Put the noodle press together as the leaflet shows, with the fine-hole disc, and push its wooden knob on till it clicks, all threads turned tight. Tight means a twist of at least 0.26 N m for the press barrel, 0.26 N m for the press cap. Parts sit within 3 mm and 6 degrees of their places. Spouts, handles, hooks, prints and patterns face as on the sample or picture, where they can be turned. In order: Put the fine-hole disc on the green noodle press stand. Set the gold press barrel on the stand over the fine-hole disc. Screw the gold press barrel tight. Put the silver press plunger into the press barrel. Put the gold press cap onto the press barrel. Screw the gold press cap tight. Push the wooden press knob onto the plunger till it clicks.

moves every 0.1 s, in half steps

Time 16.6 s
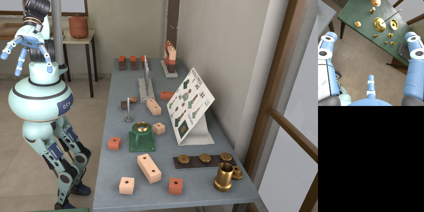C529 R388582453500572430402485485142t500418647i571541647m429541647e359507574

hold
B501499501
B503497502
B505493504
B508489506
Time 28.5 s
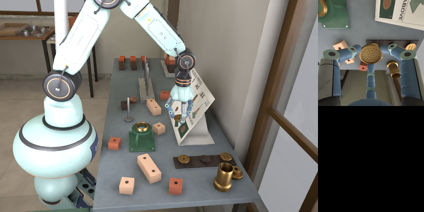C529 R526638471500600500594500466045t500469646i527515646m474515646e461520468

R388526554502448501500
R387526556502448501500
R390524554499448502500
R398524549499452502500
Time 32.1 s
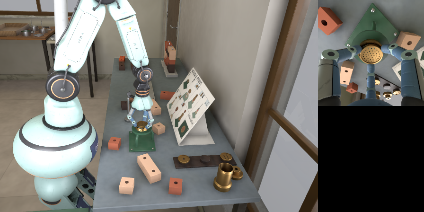C529 R488660489500600500596500528048t500469645i529517647m472516646e455517476

Rt500490501i508504500m492504500
Rt500488502i508504500m492505500
R498502499t500487502i505503500m495503500
R498496499501498498500t500495501i502501500
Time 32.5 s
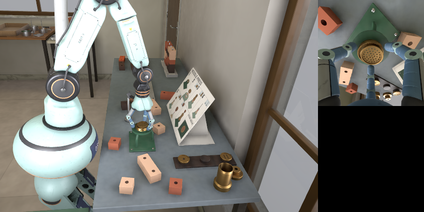C529 R487660489500600500596500529068t500456646i536521646m464520646e456517476

R500486500t500501500
R500478500t500503500
R500476500t500503500
R500480500
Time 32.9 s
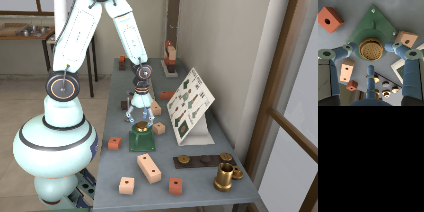C529 R487656489501600500596499529066t500459647i536521646m464520646e452515475

hold
R500496500
hold
hold
R500504500499486502500
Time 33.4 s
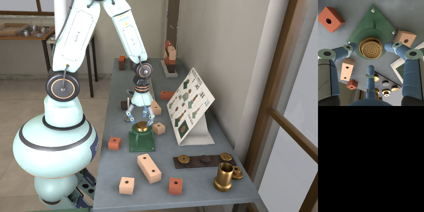C529 R487655489500600500596500529066t500459647i536521646m464520646e450515475

R500504500499470502500
R500504500500464500500
R498506499500464500500
R498506499500462500500
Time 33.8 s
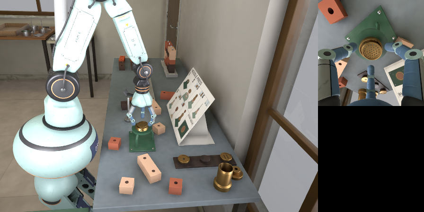C529 R487656488500600500585500552066t500459647i536521646m464520646e451515475

R500506500500462500500
R500504500500464500500
R500504500500462500500
R500506500500462500500
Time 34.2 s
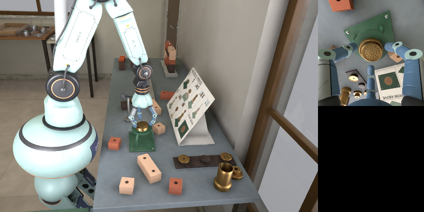C529 R487657488500600500567500574066t500459647i536521646m464520646e452516475

R500506500500462500500
R498504499500462500500
R498504499500462500500
R500506500500464500500
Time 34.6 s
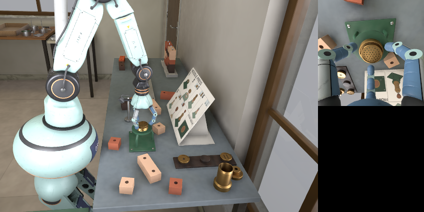C529 R487658488500600500543500590066t500459647i536521646m464520646e453516476

R500506500500464500500
R500504500500466500500
R498504499500470500500
R498502499500482500500
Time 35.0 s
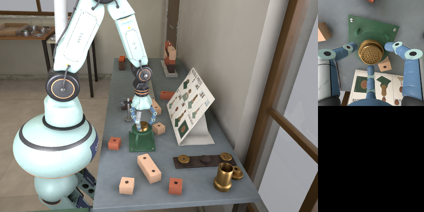C529 R487659488500600500519500598066t500459647i536521646m464520646e454517476

hold
hold
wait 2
R498500499
R496500499
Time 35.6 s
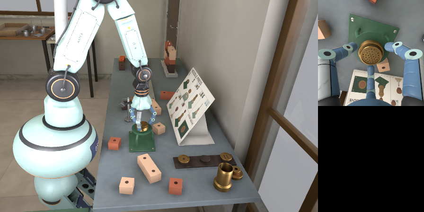C529 R487659488500600500516500599066t500459647i536521646m464520646e454517476

R494500498
R494500498
R494502498
Rm501500500
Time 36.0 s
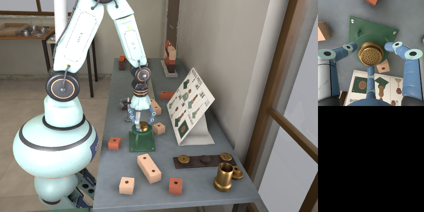C529 R485659488500600500516500599066t500459647i536521646m464521646e454516476

R498500499
hold
hold
hold
R506480496t500488500i510506500m490506500
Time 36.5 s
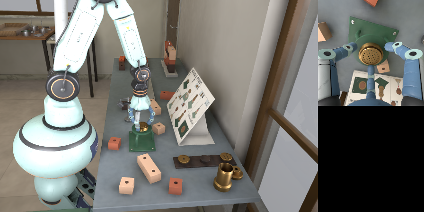C529 R485659488500600500516500599066t500459647i536521646m464521646e454516476

R517460487501496498500i511506500m489506500
R540452465500488494500
R564458446500480487500t500496500
R583468432498474476500
